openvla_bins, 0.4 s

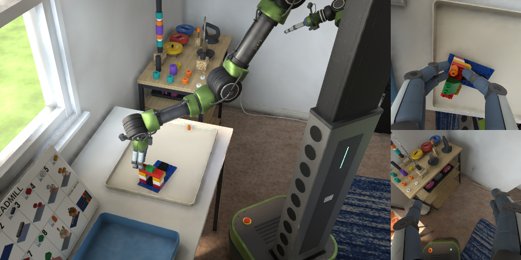R 522 -511 1931, -35 12 93, 89 -26 37, 126, tips 0 -75 146, 12 74 147, -12 74 147. L -213 128 1505, -9 80 59, 20 -57 80, 25, tips 0 21 145, 12 -21 146, -12 -22 146. Base. Camera 1166, 4 -77 -63

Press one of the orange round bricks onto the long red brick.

128 128 128 128 128 128 255 128 128 128 128 128 128 128 128 128 128 120 120 129 129 127 53 128 128 128 128 129 128 128 129 128 128 128 128
